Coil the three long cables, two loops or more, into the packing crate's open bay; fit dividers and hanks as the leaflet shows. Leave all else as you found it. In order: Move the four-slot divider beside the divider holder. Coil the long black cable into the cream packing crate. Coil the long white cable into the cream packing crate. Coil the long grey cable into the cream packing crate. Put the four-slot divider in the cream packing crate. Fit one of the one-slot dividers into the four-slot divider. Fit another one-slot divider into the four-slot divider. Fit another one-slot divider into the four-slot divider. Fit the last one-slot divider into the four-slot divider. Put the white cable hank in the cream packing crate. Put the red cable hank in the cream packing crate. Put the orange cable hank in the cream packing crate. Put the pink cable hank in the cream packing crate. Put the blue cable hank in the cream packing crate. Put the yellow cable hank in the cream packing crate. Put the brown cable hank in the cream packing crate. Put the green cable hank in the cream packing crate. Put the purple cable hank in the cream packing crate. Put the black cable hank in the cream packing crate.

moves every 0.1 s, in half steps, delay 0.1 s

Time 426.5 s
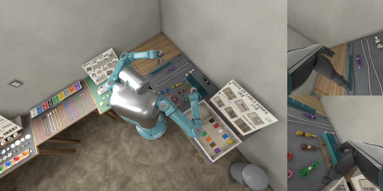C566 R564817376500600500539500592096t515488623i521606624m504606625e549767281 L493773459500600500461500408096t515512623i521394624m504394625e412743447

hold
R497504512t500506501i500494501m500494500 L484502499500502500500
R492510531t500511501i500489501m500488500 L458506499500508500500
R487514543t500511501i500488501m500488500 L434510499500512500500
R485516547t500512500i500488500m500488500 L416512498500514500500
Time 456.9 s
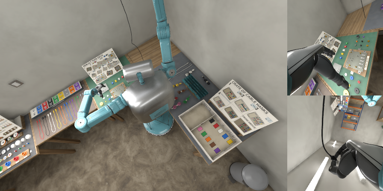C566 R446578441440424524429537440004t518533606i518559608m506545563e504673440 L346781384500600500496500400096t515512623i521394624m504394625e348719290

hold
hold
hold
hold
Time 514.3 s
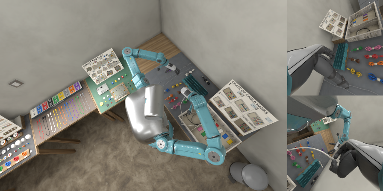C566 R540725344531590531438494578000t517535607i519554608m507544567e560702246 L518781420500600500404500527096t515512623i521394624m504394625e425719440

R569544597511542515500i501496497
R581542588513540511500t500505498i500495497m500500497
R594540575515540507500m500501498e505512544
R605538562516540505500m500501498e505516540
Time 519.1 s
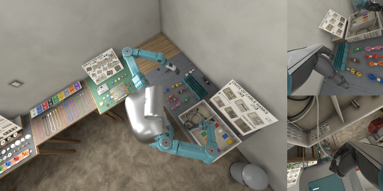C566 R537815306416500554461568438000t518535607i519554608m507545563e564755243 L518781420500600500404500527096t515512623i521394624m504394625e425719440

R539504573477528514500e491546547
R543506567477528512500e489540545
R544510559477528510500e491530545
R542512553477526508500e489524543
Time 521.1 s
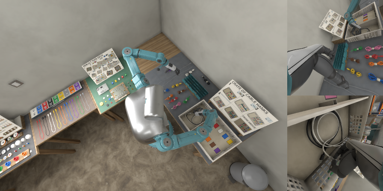C566 R577847346498566575413536465000t517535607i519554608m507544567e559768276 L518781420500600500404500527096t515512623i521394624m504394625e425719440

Rt500502499i500498499
hold
hold
Rt500501500i500499500
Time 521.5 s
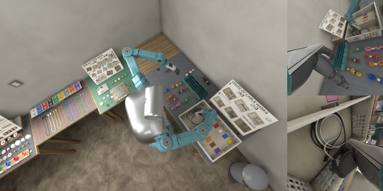C566 R578848346501569573414538465000t517535607i519554608m507544567e559768276 L518781420500600500404500527096t515512623i521394624m504394625e425719440

R500500502t500499500i501500500
Ri500501500
Rt500498500i500502500
Rt500497501i499503500
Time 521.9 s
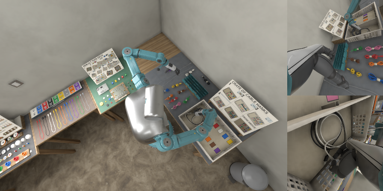C566 R578848346501569573414538465000t517534607i519554608m507544567e559768276 L518781420500600500404500527096t515512623i521394624m504394625e425719440

Rt500495501i499507500m500500501
R498494500t500493500i499509500m500500504
R498488500t500496499m500500505e510484493
R500472500t500499499i499504500m500500505e518466493
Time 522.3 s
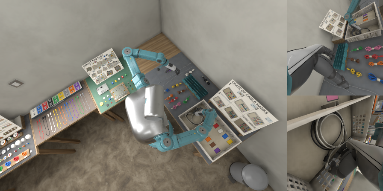C566 R578848346501568573414538465008t517529607i518561608m507544569e559767276 L518781420500600500404500527096t515512623i521394624m504394625e425719440

R502458500e523448490
R502438500e529424490
R500420498e529406490
R498408494e525396486
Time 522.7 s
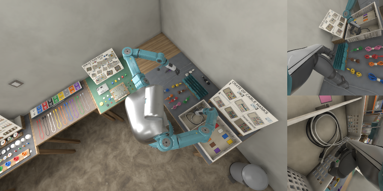C566 R578839347501568573414538465011t517528606i517565608m507544573e564756274 L518781420500600500404500527096t515512623i521394624m504394625e425719440

R491406489m500500501e517396483
R487416483e511410479
R486430479e504426476
R489460485e501456486
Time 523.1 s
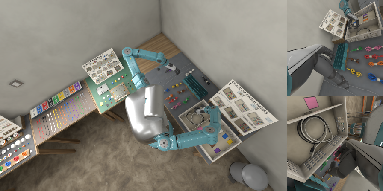C566 R577822345501568573414538466011t517529606i517565608m507544574e568735270 L518781420500600500404500527096t515512623i521394624m504394625e425719440

R496484494e500484494
R498498500e500498504
hold
hold
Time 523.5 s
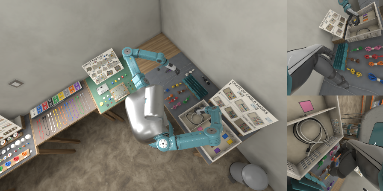C566 R575815342501568573414538465011t517529606i517565608m507544574e568729268 L518781420500600500404500527096t515512623i521394624m504394625e425719440

hold
B501500503
B502501510
B504502518
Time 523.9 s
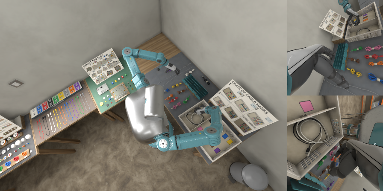C566 R575815343500568573414538465011t517529606i517565608m507544574e568729269 L517781420500600500404500526096t515512623i521394624m504394625e425719439

B505504525
B507505532
B508505540
B510506547
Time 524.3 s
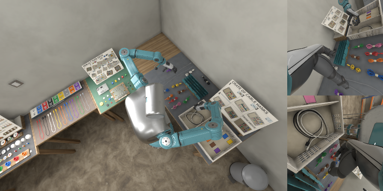C566 R574815353495568573417538459011t517529606i517565608m507544574e572729279 L511781426500600500402500519096t515512623i521394624m504394625e417719438

B511507553
B512507559
B513508564
B514509568
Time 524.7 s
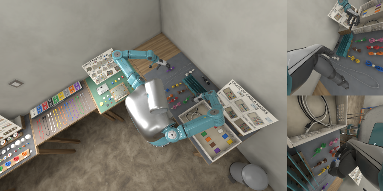C566 R570815371485569571424538448011t517529606i517565608m507544574e580729301 L498781435500600500400500506096t515512623i521394624m504394625e401719434

B515510572
B516510576
B516511579
B516511581
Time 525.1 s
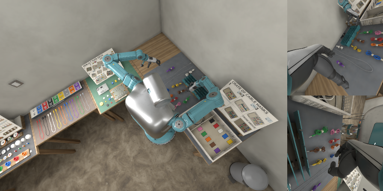C566 R559815399470569566437538433011t517529606i517565608m507544574e583729333 L475781446500600500401500484096t515512623i521394624m504394625e380719423

B517511581
B517511582
B516511581
B516511580
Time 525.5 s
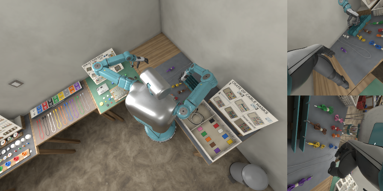C566 R536815431453569555458538418011t517529606i517565608m507544574e579729370 L442781452500600500410500457096t515512623i521394624m504394625e359719407

B516511578
B516510576
B515510572
B514509568
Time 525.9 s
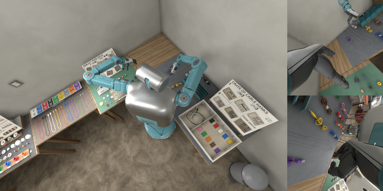C566 R513815450442569544476538410011t517529606i517565608m507544574e566729403 L417781451500600500421501439096t515512623i521394624m504394625e344719386

B513508563
B512507558
B511507552
B509506546
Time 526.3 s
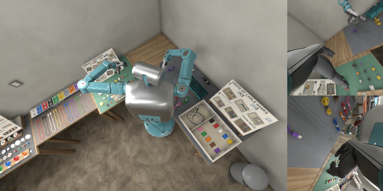C566 R488815463434569531495538407011t517529606i517565608m507544574e550729427 L393781444500600500435501424096t515512623i521394624m504394625e336719367

B508505539
B507504532
B505503524
B503502516
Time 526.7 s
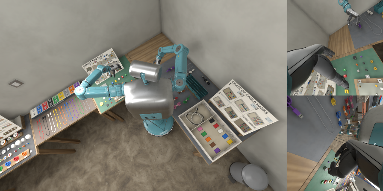C566 R469815469431569522509538408011t517529606i517565608m507544574e538729441 L378781437500600500447500415096t515512623i521394624m504394625e333719354

B502501508
hold
hold
hold
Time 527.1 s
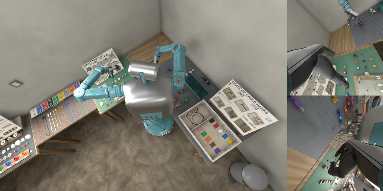C566 R465815470430569520511538408011t517529606i517565608m507544574e534729444 L375781435500600500449500414096t515512623i521394624m504394625e332719351

hold
R512500503510490499500
R527500506520480501500e528500496
R541500507528470500500e548508492
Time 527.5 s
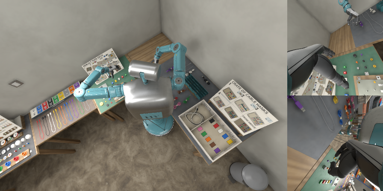C566 R465815470430568520512538408011t517529606i517565608m507544574e535728444 L375781435500600500449500414096t515512623i521394624m504394625e332719351

R551502510536464499500e555510490
R555502512540458499500
R555500514542458499500
R557500512542458499500
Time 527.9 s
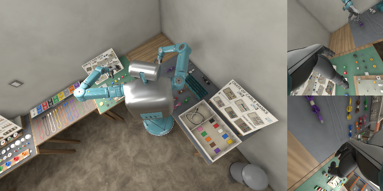C566 R476815472425563517535561428011t517529606i517565608m507544574e546729442 L375781435500600500449500414096t515512623i521394624m504394625e332719351

R557500512540458499500
R557502512540456499500
R557502514542456499500e560512474
R555500512542458501500e572532467
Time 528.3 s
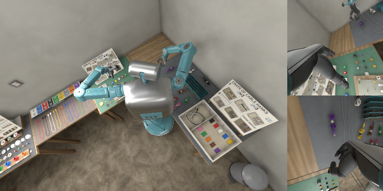C566 R488815475420559511552577464011t517529606i517565608m507544574e555725438 L375781435500600500449500414096t515512623i521394624m504394625e332719351

R557500512540460501500e571532461
R557500514540458499500e563528459
R555500514542458499500e555524460
R555502512542458499500
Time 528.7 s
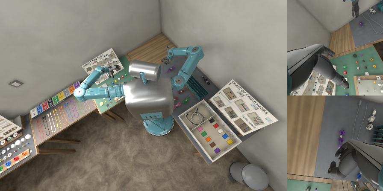C566 R500815477418557503557582507011t517529606i517565608m507544574e570731430 L375781435500600500449500414096t515512623i521394624m504394625e332719351

R555500514542458501500
R555500514542458501500
R557502512540458499500
R555504512540458499500
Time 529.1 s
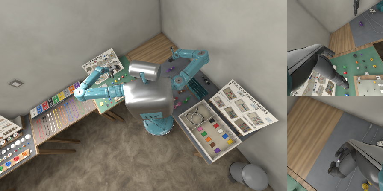C566 R511815480418557494548573548011t517529606i517565608m507544574e580735421 L375781435500600500449500414096t515512623i521394624m504394625e332719351

R555504512542458501500
R555504512542458501500
R555506512542458499500
R555506512542456499500
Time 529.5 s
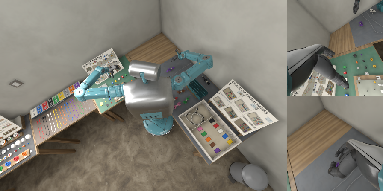C566 R523816482421560487528554579011t517529606i517565608m507544574e587741413 L375781435500600500449500414096t515512623i521394624m504394625e332719351

R557508510542456497500
R561508512537460485500
R565510513530466472500
R567510513525470460500
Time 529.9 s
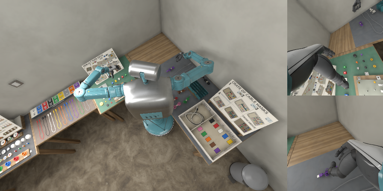C566 R536818485429568482502528596011t517529606i517565608m507544574e589749407 L375781435500600500449500414096t515512623i521394624m504394625e332719351

R569514511523472452500
R571516511522474450500e502482502
R571520511522476450500e502484502
R571522511522476450500e504488496
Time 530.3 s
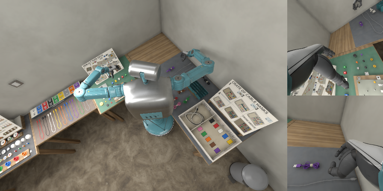C566 R552821488458589484488512599011t517529606i517565608m507544574e590747407 L375781435500600500449500414096t515512623i521394624m504394625e332719351

R569526509522476450500e504494496
R567530509522476450500
R565534511523476452500
R559542514515482465500
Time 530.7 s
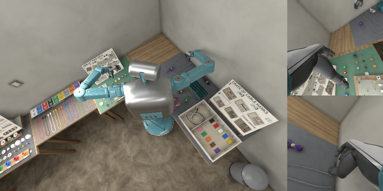C566 R566826490490599494475503597011t517529606i517565608m507544574e590746407 L375781435500600500449500414096t515512623i521394624m504394625e332719351

R551550514509490479500
R541550515
R529542514502500496500
R515524509
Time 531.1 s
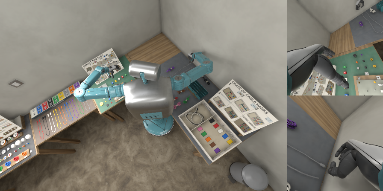C566 R580837494512599504464500593011t517529606i517565608m507544574e588751409 L375781435500600500449500414096t515512623i521394624m504394625e332719351

hold
hold
R500500500
hold
R500504500
